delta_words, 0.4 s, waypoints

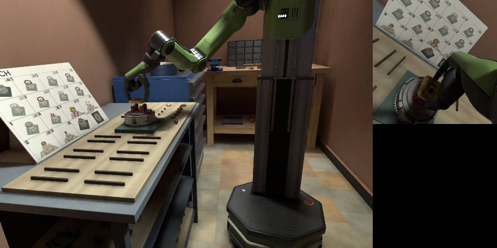R -195 171 869, -4 100 1, -98 -4 17, 33, tips 14 12 124, 16 75 126, 6 45 63, -10 43 56. Base. Camera 1121, -1 31 95, 100 5 0

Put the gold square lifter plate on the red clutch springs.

R right 1 down 2 away 1 tipaway 0 close 15t502522497i502480496m500500500r500500500 B500500500
